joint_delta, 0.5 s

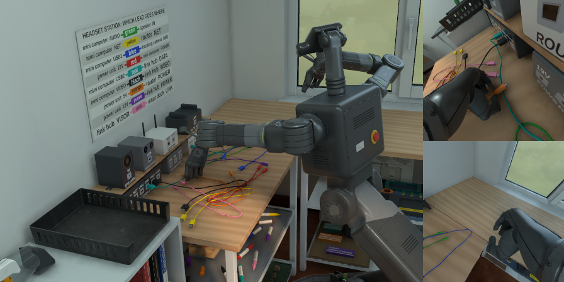R joints 135 81 -97 141 -108 102 -61, 398 -338 267, 35 21 -91, 52 -86 0, 6, tips 17 32 107, 18 62 108, 7 43 74, -10 40 66, -21 39 60. L joints 91 12 -103 58 -109 106 -17, 591 184 -3, 16 6 -99, 38 -92 0, 7, tips 18 -31 106, 18 -63 108, 6 -44 74, -10 -40 66, -21 -39 60. Torso joints 190. Base. Camera -742 1426 907, 64 -66 -38, -73 -68 -6

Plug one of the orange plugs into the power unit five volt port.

R500500500500500500500501t500499500i500500500m500500500r500500500l500500500 L499496500494500502499493t500498500i500503500m500500501r500499500l501500500 B500500500
